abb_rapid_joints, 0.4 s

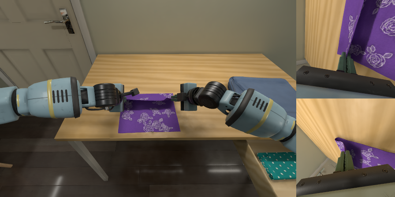R joints 87 38 -69 94 51 -47 137, 648 -123 830, 59 44 -68, -76 0 -66, 2. L joints 112 31 -103 96 -139 57 172, 646 116 826, 65 -11 -75, -76 0 -65, 2. Torso joints 381. Base. Head 0 46. Camera 204 0 1285, 70 0 -72, 0 -100 0
T_ROB_R: MoveAbsJ [86.8,38.1,-68.6,94.3,51.0,-46.6,136.6], vmax, fine, tool0;
T_ROB_R: g_MoveTo 1.8;
T_ROB_L: MoveAbsJ [111.7,30.8,-102.5,95.6,-139.2,57.1,172.3], vmax, fine, tool0;
T_ROB_L: g_MoveTo 1.9;
Set_torso [381.2];
Set_base [0.0,0.0,0.0];
Set_head [0.1,45.7];

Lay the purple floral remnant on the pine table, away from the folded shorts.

T_ROB_R: MoveAbsJ [83.6,38.4,-69.1,98.1,42.0,-48.6,143.0], vmax, fine, tool0;
T_ROB_R: g_MoveTo 0.8;
T_ROB_L: MoveAbsJ [104.6,31.8,-96.8,98.5,-145.8,62.2,172.3], vmax, fine, tool0;
T_ROB_L: g_MoveTo 0.1;
Set_base [0.2,-0.1,0.0];
